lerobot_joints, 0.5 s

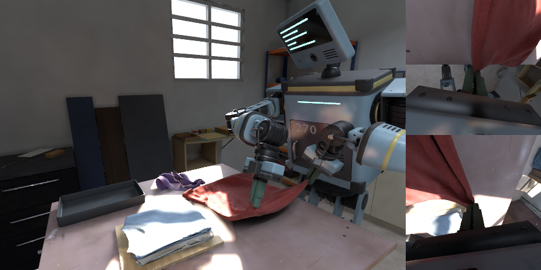R joints 90 0 -82 73 55 -80 -104, 558 83 1006, 42 11 -90, 3 99 13, 3. L joints 78 45 -77 137 82 -76 87, 271 81 998, -10 -40 -91, 0 -92 40, 4. Torso joints 500. Base. Camera 976 456 1330, -53 -82 -22, -83 55 -2
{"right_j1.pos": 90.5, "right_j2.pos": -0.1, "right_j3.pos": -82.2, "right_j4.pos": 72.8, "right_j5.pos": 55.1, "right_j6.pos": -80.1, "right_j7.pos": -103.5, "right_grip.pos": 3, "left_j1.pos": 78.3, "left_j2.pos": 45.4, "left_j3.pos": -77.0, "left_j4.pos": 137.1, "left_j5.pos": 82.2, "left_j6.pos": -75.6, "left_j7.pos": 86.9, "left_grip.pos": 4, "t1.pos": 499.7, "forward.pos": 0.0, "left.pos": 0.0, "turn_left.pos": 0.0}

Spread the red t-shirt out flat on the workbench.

{"right_j1.pos": 86.1, "right_j2.pos": -6.0, "right_j3.pos": -86.3, "right_j4.pos": 67.8, "right_j5.pos": 45.5, "right_j6.pos": -72.0, "right_j7.pos": -98.2, "right_grip.pos": 5, "left_j1.pos": 71.5, "left_j2.pos": 56.3, "left_j3.pos": -78.6, "left_j4.pos": 137.6, "left_j5.pos": 78.6, "left_j6.pos": -69.3, "left_j7.pos": 76.3, "left_grip.pos": 1, "t1.pos": 499.7, "forward.pos": 0.1, "left.pos": 0.1, "turn_left.pos": 0.0}
